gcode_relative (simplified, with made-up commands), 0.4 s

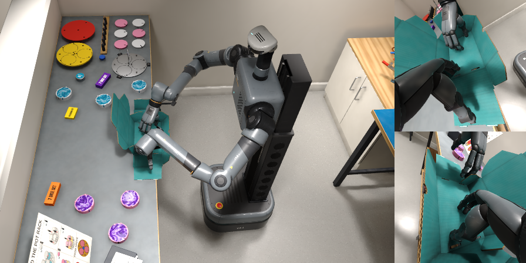R 544 -56 869, 1 0 -100, 61 79 0, 57, tips 16 9 124, 27 83 125, 6 81 124, -16 84 121. L 574 156 908, -4 15 -99, -26 95 15, 96, tips 17 19 119, 30 -112 120, 6 -113 121, -19 -113 118. Base. Camera 524 1169 2408, -11 -61 -79, -99 11 5

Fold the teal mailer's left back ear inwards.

T1 G91 G1 X0.1 Y0.0 Z-0.1 A0.0 B0.0 C0.0 S38.7
T1 M100 (thumb) 0.0 -5.2 1.1
T1 M100 (index) 0.7 4.3 0.7
T1 M100 (middle) 0.0 1.7 1.1
T2 G91 G1 X24.0 Y17.6 Z-1.1 A-0.9 B-0.9 C0.2 S96.0
